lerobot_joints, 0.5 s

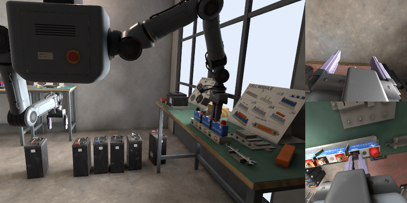R joints 28 126 -80 106 -38 19 165, 119 -687 936, 0 0 -100, -99 -14 0, 17. L joints 4 1 0 97 5 -100 -5, 454 259 751, 0 0 -100, 0 -100 0, 94. Torso joints 419. Base. Camera -770 -295 1175, 98 -7 -19, -6 -100 3
{"right_j1.pos": 27.7, "right_j2.pos": 126.1, "right_j3.pos": -80.0, "right_j4.pos": 106.1, "right_j5.pos": -38.3, "right_j6.pos": 19.2, "right_j7.pos": 164.8, "right_grip.pos": 18, "left_j1.pos": 3.8, "left_j2.pos": 0.8, "left_j3.pos": 0.2, "left_j4.pos": 96.5, "left_j5.pos": 4.5, "left_j6.pos": -100.4, "left_j7.pos": -4.7, "left_grip.pos": 100, "t1.pos": 419.0, "forward.pos": 0.0, "left.pos": 0.0, "turn_left.pos": 0.0}

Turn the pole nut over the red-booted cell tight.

{"right_j1.pos": 18.0, "right_j2.pos": 128.5, "right_j3.pos": -78.5, "right_j4.pos": 106.7, "right_j5.pos": -29.3, "right_j6.pos": 22.0, "right_j7.pos": 117.5, "right_grip.pos": 17, "left_j1.pos": 3.8, "left_j2.pos": 0.8, "left_j3.pos": 0.2, "left_j4.pos": 96.6, "left_j5.pos": 4.5, "left_j6.pos": -100.4, "left_j7.pos": -4.7, "left_grip.pos": 100, "t1.pos": 418.7, "forward.pos": 0.0, "left.pos": 0.0, "turn_left.pos": 0.0}
